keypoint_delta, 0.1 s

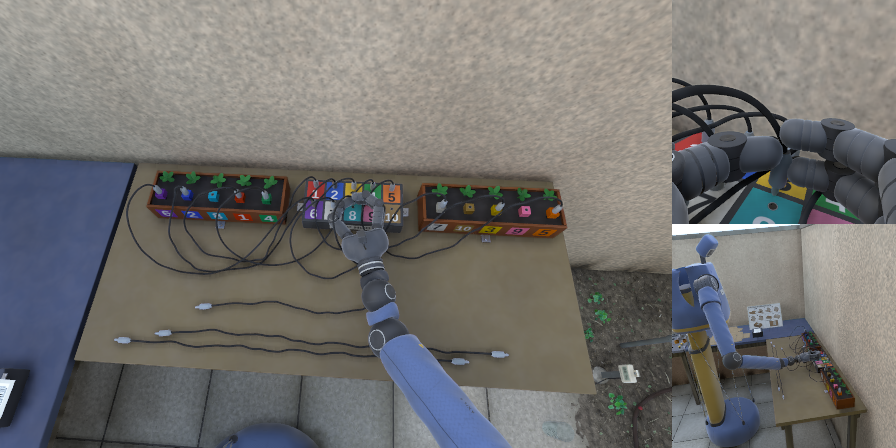R 34 824 441, -20 2 98, 97 -13 20, 0, tips 0 -13 158, 15 6 158, -15 13 161. Base. Camera 927, -1 91 41, 100 1 0

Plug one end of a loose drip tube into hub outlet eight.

R500499500501502500501502500t500507496i500498499m500491496 B500500500
